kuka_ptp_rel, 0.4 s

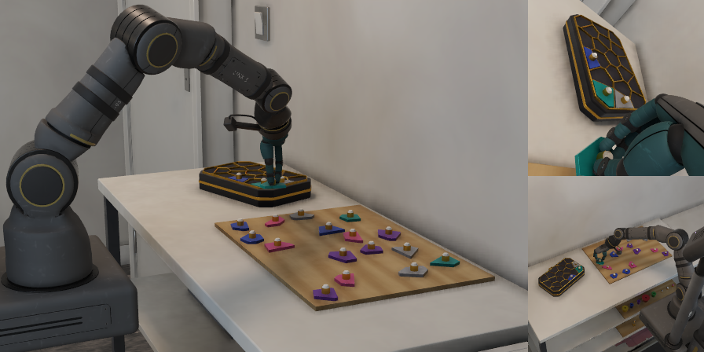R joints 11 33 35 91 11 34 -52, 530 218 88, 0 0 -100, 52 85 0, 6, tips 13 28 104, 18 47 105, 3 46 106. Torso joints 465. Base. Camera -122 -1334 513, 37 90 -24, 92 -38 -1

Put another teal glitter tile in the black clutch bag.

PTP_REL {A1 -16.78, A2 10.86, A3 -5.72, A4 -19.66, A5 -6.83, A6 5.44, A7 9.74}
GRIP(0.0)
SET_thumb({thumb_x -1.0, thumb_y 2.1, thumb_z -1.1})
SET_index({index_x -0.7, index_y -1.1, index_z 0.0})
